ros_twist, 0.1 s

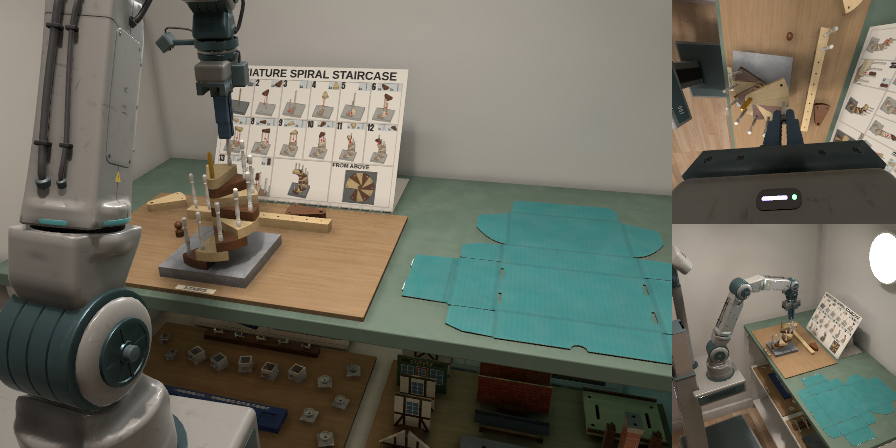R 563 53 228, 0 2 -100, 99 13 1, 6. Camera -319 -363 511, 87 22 -44, 23 -97 -3

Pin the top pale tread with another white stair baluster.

twist: {linear: {x: 0.003, y: 0.005, z: -0.001}, angular: {x: 0.00, y: 0.00, z: 0.00}}
gripper: {position: 0.006}
